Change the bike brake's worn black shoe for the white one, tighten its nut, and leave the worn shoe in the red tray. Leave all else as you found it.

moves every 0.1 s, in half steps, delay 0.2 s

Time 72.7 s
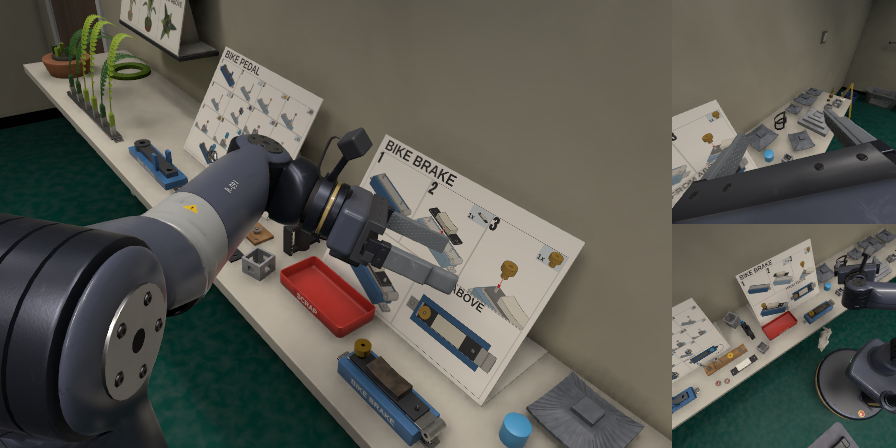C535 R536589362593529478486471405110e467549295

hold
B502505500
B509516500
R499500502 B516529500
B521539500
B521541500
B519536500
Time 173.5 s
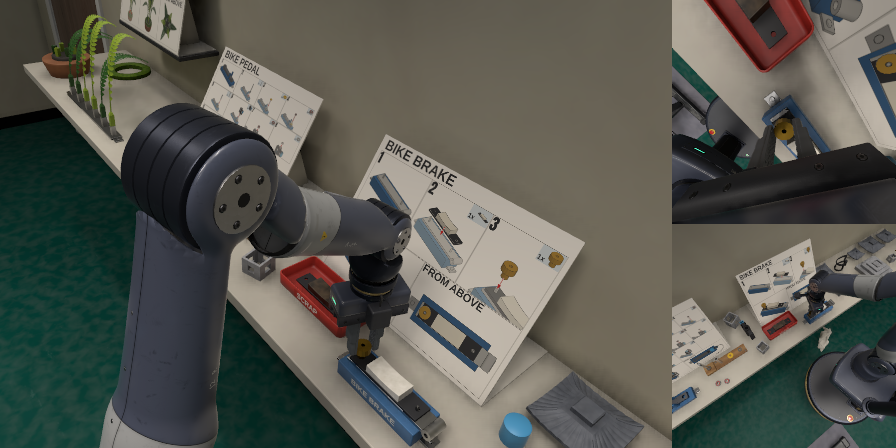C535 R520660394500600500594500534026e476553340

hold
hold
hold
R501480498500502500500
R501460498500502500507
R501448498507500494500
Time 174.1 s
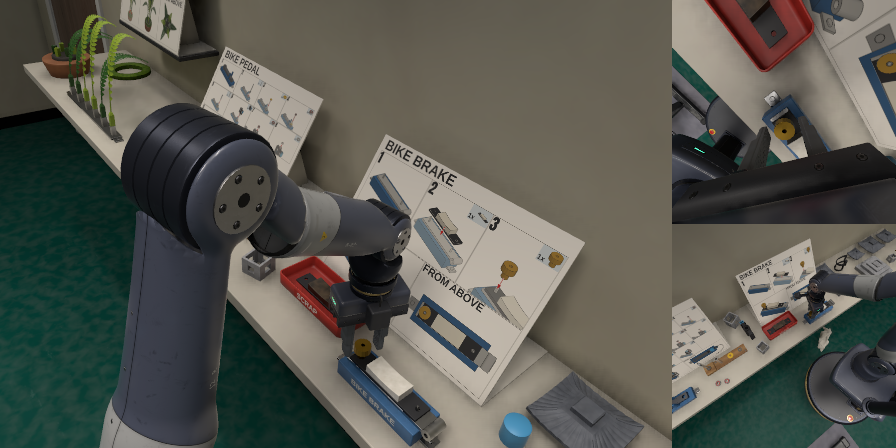C535 R520660394500600500594500534042e476553339

R499444496514500488509
R494446491522500482500
R491456490528500479508
R490462486529500476500
R487468482529500476509
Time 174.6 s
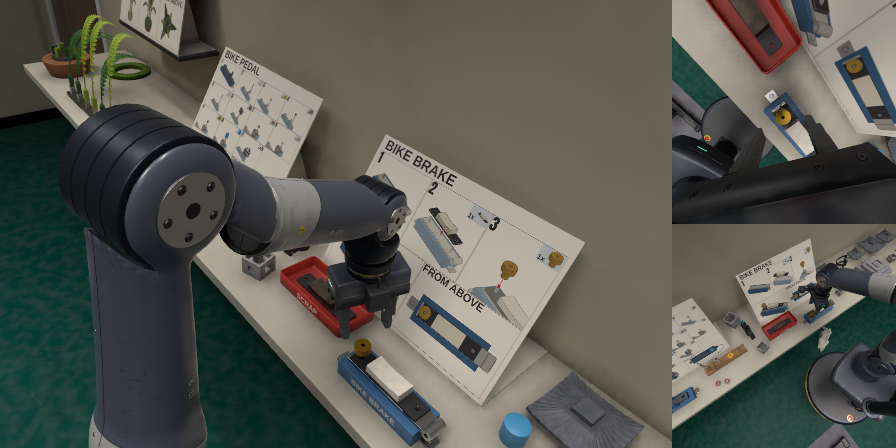C535 R520646393511599513594486532062e464549325

R485470479529500476500
R482468478529500476506
R485472479522500482500
R487480482514500488500
R494490491507500494500
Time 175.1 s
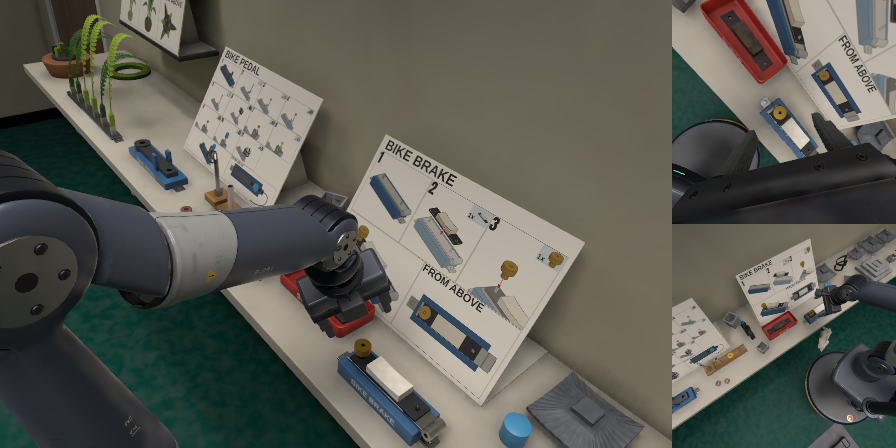C535 R516637388532587538587457524080e448550305

R499496496
hold
hold
hold
hold
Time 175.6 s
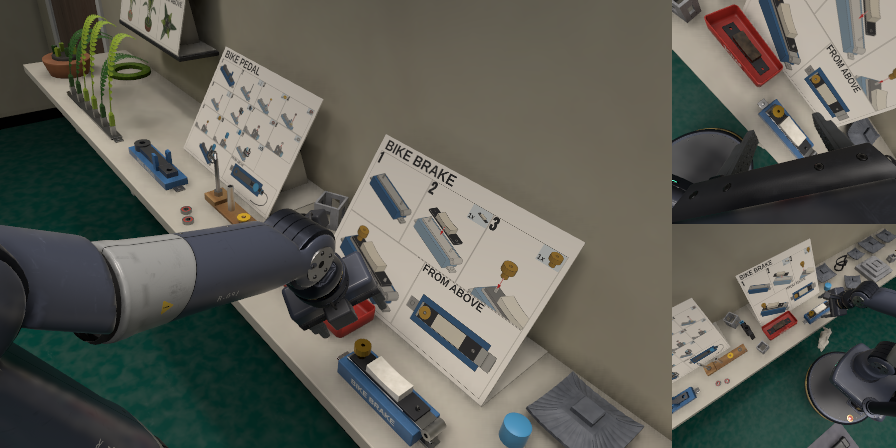C535 R514635386535584542585453522080e445551302

hold
hold
hold
hold
hold
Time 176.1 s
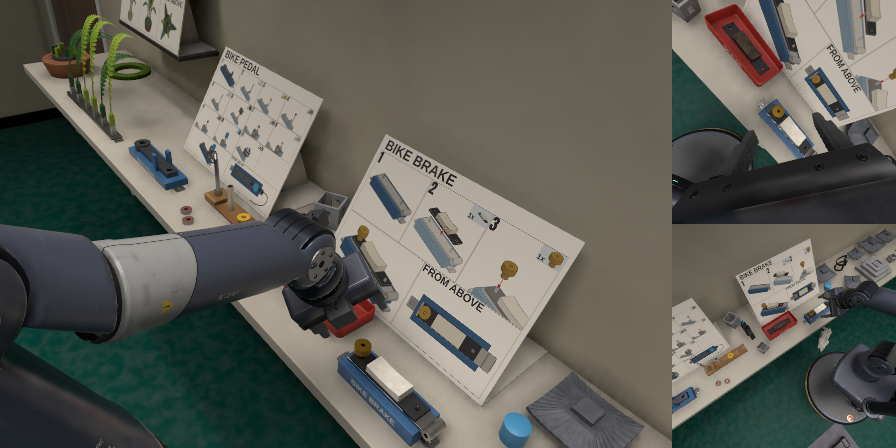C535 R514635386535584542585453522080e445551302

hold
